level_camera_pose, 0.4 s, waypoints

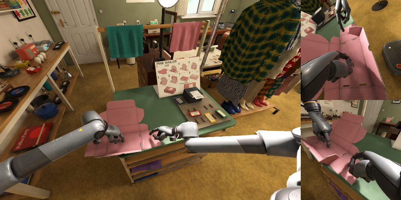R 42 624 315, -38 89 -27, -51 5 86, 0, tips 35 77 95, 30 110 121, 6 40 65, -13 38 60. L -220 622 308, -26 95 -17, -81 -31 -50, 0, tips 35 -77 94, 29 -104 122, 6 -40 65, -13 -38 60. Base. Head -6 43. Camera 1455, 0 68 73, 100 0 0
R511656329462589473449505586000t500500500i500500500m500500500r500500500 L445655327474595483419469450000t500500500i500500500m500500500r500500500 B500500500 E500500

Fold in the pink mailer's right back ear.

R509657346462588471448506585000 L443659326469593480421463451000i500504502 E501500
